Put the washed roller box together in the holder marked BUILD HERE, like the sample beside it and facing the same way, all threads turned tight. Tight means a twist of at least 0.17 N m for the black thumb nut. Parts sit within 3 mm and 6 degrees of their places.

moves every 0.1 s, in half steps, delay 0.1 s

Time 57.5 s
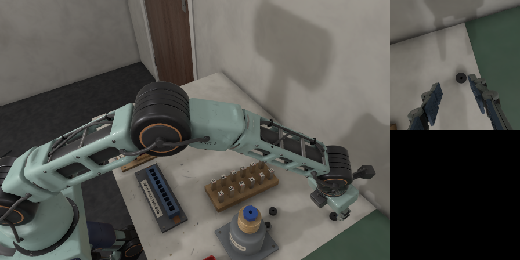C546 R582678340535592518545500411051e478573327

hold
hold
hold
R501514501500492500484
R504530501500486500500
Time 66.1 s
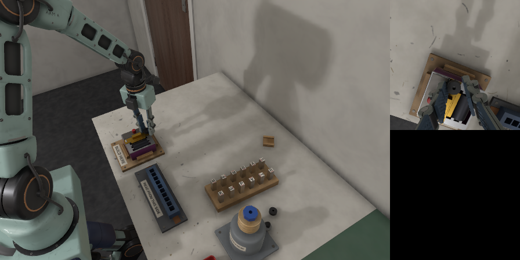C546 R443674426500600500591500458029e408540375

R500500500500574500500
R501500499500608500500
R501500499497612500500e465510518
R501500499497614500500
R501500499499612499490
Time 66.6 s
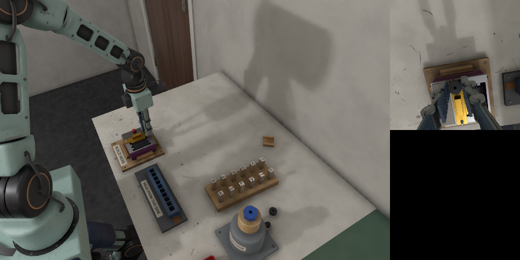C546 R443674426500600500545500411023e404541377

R501500499499612499500
R501500501497598500510e465514518
R501500501499516499506
R500500500499434499500
R500500497500396500500
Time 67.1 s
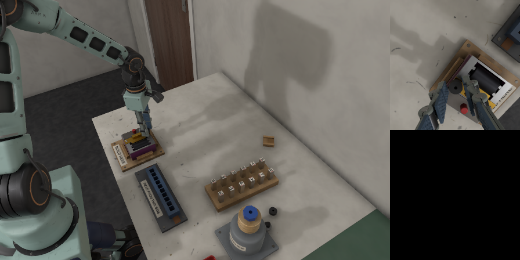C546 R443673426500600500489500401029e397543381

R500500500501388501500
R500500500501388501500
R501500501501388499500
R500498500501388499500e526494486
R499500499501404501487
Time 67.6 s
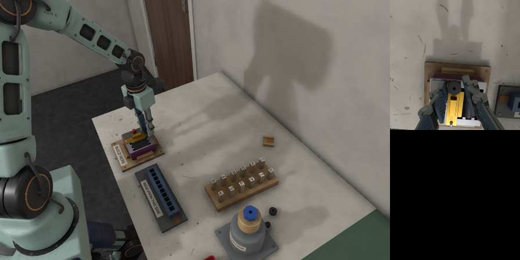C546 R443674426500600500580500440029e406540376

R500500500501480501500
R501500501500564500500
R501500501499606499500
R503500500499614499500e462510518
R503500500497616500500
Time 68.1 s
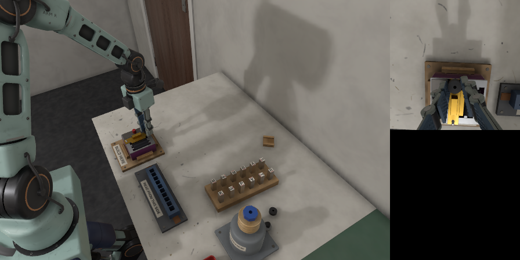C546 R443674426500600500564500423023e406540376

R503500500497616500490
R503500500499612499500
R503500500497596497510e462512518
R503500500499520499506
R503500500499438499500
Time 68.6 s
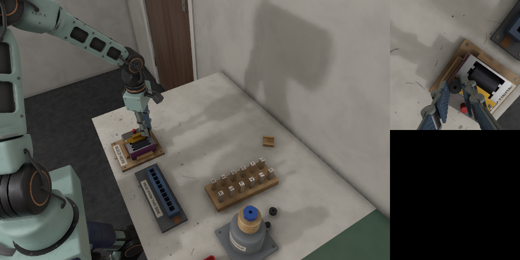C546 R443674426500600500477500403026e397543381

R501498499501398499500
R500498500501392499500
R500500500500388500500
R500500500501390501500e527494487
R500500500501388501500
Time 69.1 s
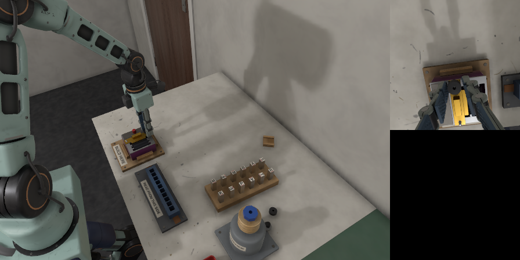C546 R443674426500600499566499425029e404541377

R499498499501402501488
R500500500500480500500
R500500500500566500500
R503500500499608499500
R503500500499614499500
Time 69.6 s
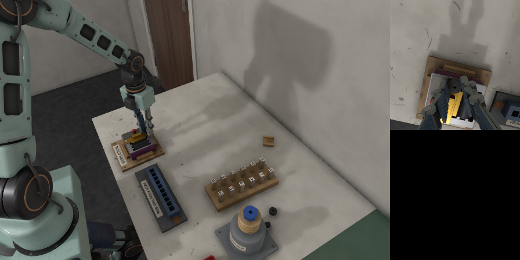C546 R443674426500600500584500446022e407540376

R503500500499614499492e463512520
R503500500497614500500
R503500500497614500500
R503500500499598499510
R503500500499520499507
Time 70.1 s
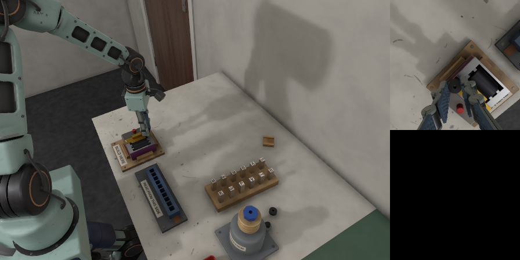C546 R443674426499600500495500400022e399542380

R503502500499436499500
R503500500501396499500e526492489
R500498500501388499500
R497500500500388500500
R500500500500390500500
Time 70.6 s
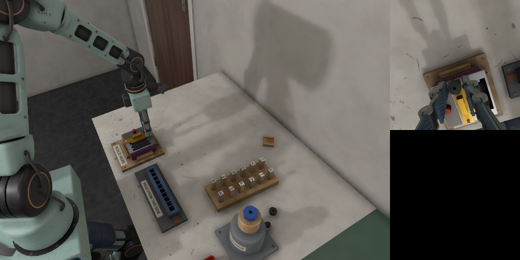C546 R443674426500600500550500413029e402541378

R500498500501390501500
R499500499501406501487
R500500500500482500500
R500500500500564500500e477504511
R503500500499606499500
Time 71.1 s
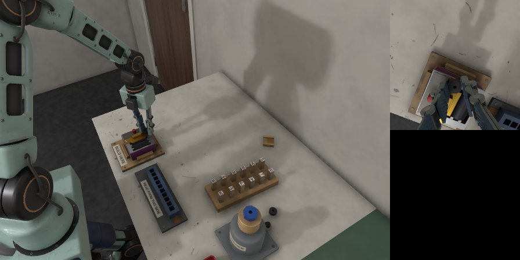C546 R443674426500600500589500454023e409540375

R503500500499614499500
R503500500499616499500
R503500500497612500490
R503500500497614500500e462516518
R503500500499598499510
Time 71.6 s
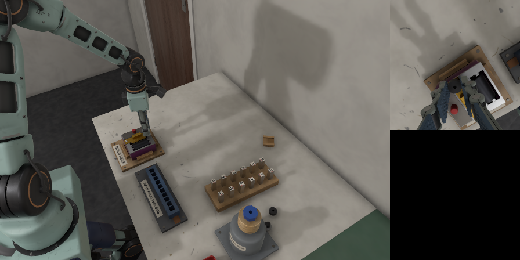C546 R443674426499600500516500401023e400542379

R503500500499518499506
R503500500499436499500
R500500500501398499500
R500498500501390499500
R500500500500388500500
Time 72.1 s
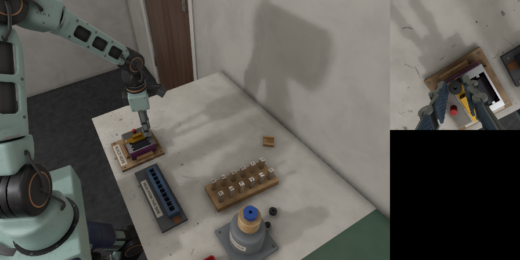C546 R443674426500600500530500405029e401542379

R501500501501392501500e528494489
R500498500501400501500
R499498499500414500500
R500500500500446500500
hold
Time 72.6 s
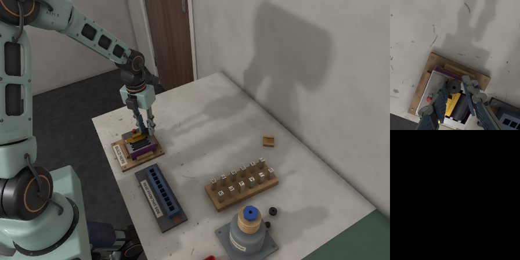C546 R443674426500600499594500465029e408540375

hold
hold
R500500500500544500487
R500500500500588500500
R499500499499606499500
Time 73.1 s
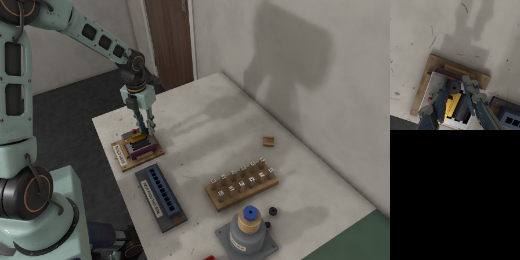C546 R443674426500600500585500448026e408540375

R501500499499606499500e465508518
R501502499497606500500
R501502499497606500500
R503502500499606499490
R501502501499592499510
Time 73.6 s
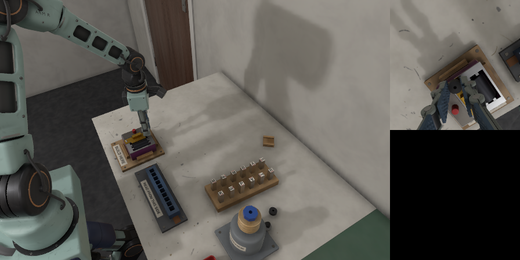C546 R443673426499600500504500400023e400542379

R501502501499516499506
R500500500500434500500e514496492
R501498499501396499500
R500498500503388500500
R500500500501386501500
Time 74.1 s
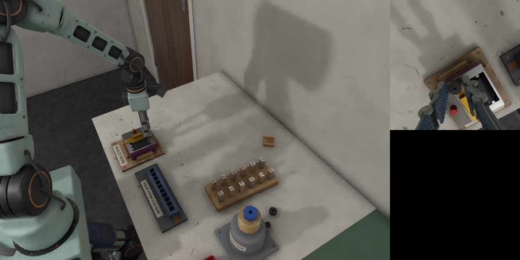C546 R443674426500600500530500405029e400542379

R500500500500390500500
R500500500501390499500
R500500500503404500488
R500500500501484501500e500498500
R500500500499566501500
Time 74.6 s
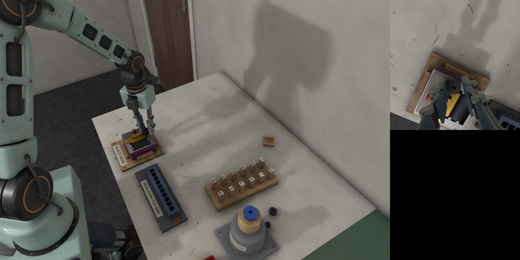C546 R443674426500600500594500466023e409540375

R501500499497606500500
R501500499499612499500
R501500499499612499492
R503500500497612500500
R503500500497612500500e460516520
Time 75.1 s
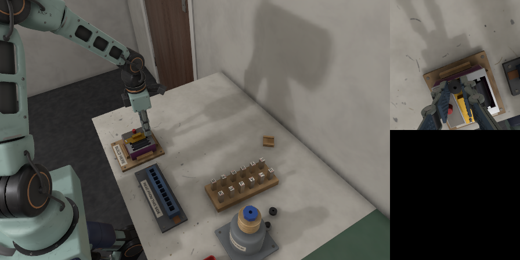C546 R443674426500600500536500407022e402541378

R501500501497598500510
R501500501499520499507
R500500500499436499500
R499500499501394499500
R500498500501386499500
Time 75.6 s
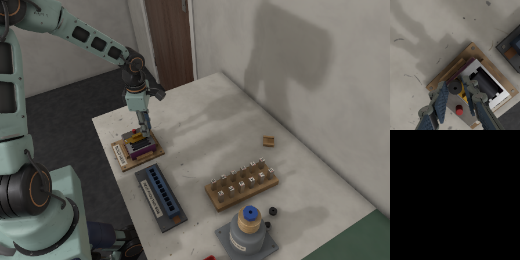C546 R443674426500600500509500400029e398543380

R500498500500390500500
R500500500501390501500e528492489
R500500500501390501500
R500500500500404500487
R500500500500480500500
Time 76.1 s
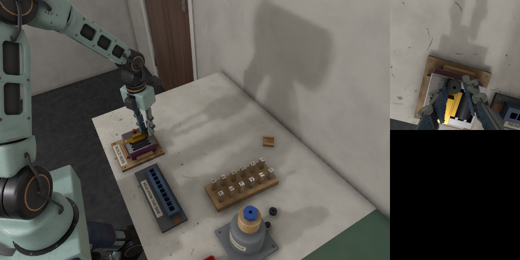C546 R443674426500600500590500457029e407540376

R500500500500564500500
R503500500499606499500
R503500500499614499500
R503500500499612499500e463510517
R503500500499612499490
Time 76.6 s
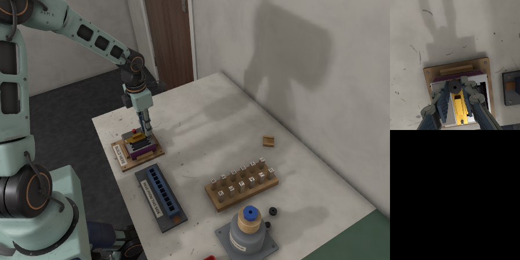C546 R443674426500600500555500416023e404541377

R503500500497612500500
R503500500497596500510
R501500501499518499506
R501500501500436497500e511496494
R501500499500396500500
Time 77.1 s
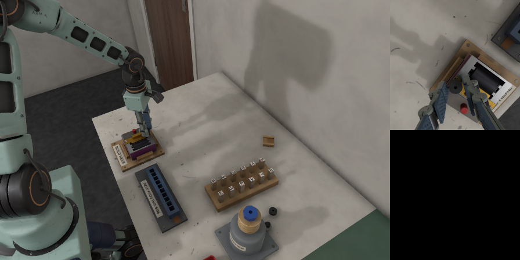C546 R443674426500600500489500401029e397543380

R499500499500390500500
R500500500501390501500
R500498500501386501500
R500498500503390500500e526494486
R500500500501404499487
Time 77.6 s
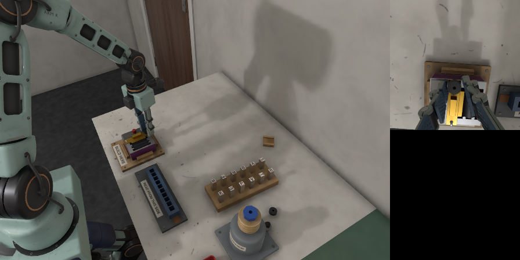C546 R443673426500600500580500440029e406540376

R500500500500482500500
R500500500500564500500
R503500500499606499500
R503500500497616500500
R503500500497614500500
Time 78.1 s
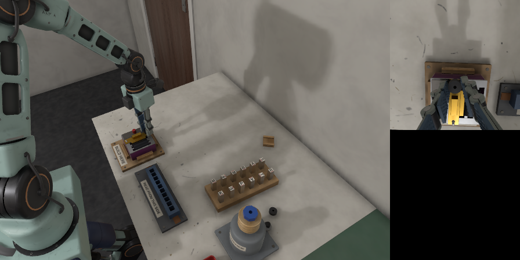C546 R443674426500600500571500430023e405540376

R503500500499612499490e460512520
R503500500499614499500
R503500500497598497510
R503500500499522499506
R503500500499436499500
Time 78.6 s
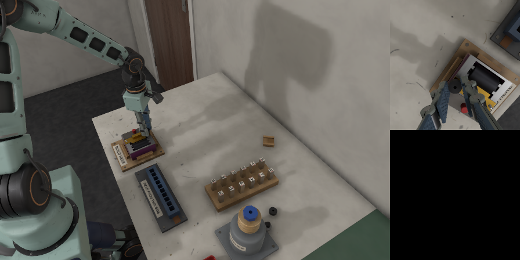C546 R443673426500600500477500403027e397543381

R500500500500396500500
R499500501500390500500
R500500500501390499500e526492486
R500500500503388500500
R499498499501388501500
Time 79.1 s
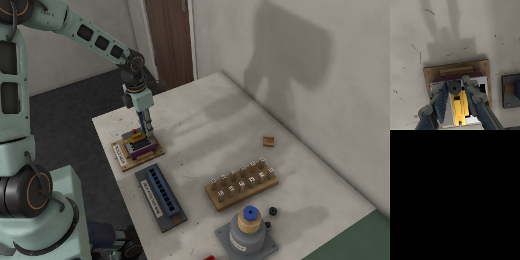C546 R443674426500600500558499419029e404541377

R501498499500402500487
R500500500500482500500
R499500501500566500500
R503500500499606499500e466508517
R503500500499614499500
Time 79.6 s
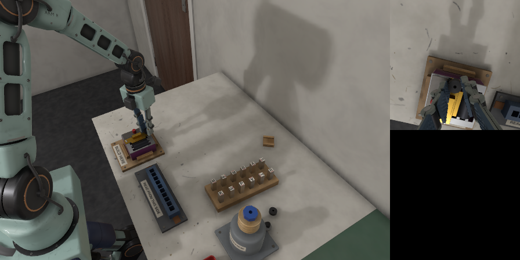C546 R443674426500600500578500438023e407540376

R503500500499614499500
R503500500499612499490
R503500500499604499500e465514518
R503500500499590499500
R503500500499554499500
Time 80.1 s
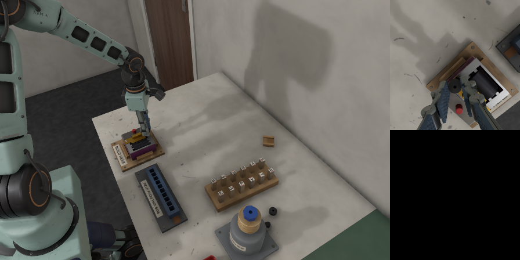C546 R443674426500600500490500401022e399542380

R503500500499518499500
hold
hold
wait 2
R503500500500456500510
R503500500500412500506
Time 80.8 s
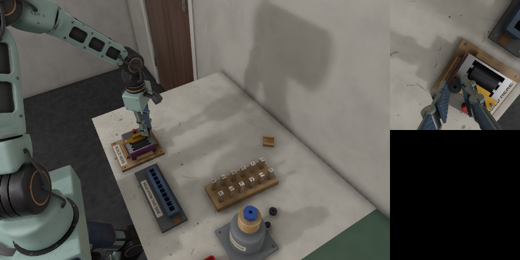C546 R443674426500600500474500403022e396543381

R503500500500394500500
R499500501501396499500
R500500500503396500500e524492487
R500498500501394501500
R499500499500394500500
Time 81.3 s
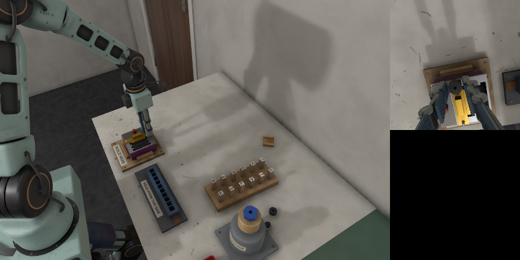C546 R443674426500600500561500420029e404541377

R500500500500410500488
R500500500500486500500
R500500500500566500500
R501500499499606499500
R501500499499614499500
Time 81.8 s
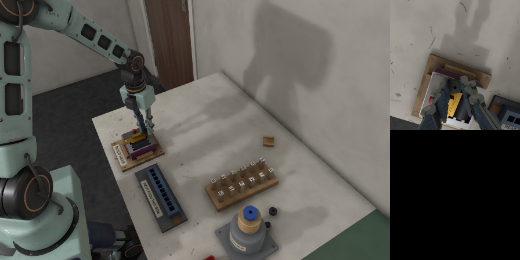C546 R443674426500600500584500446022e407540376

R501500499497612500492e465510518
R503500500497610500500
R503500500499610499500
R501500501499596499510
R501500501499518499507e487506507
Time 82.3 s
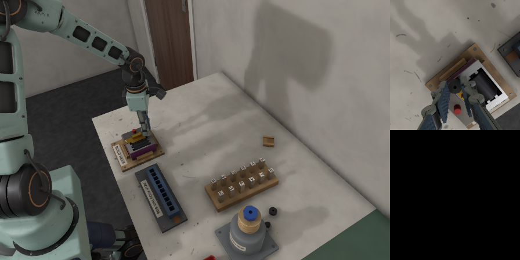C546 R443674426499600500495500400022e399542380

R500500500499434499500
R500500497501396499500
R500500500503388500500
R500500500500390500500
R500500500500388500500
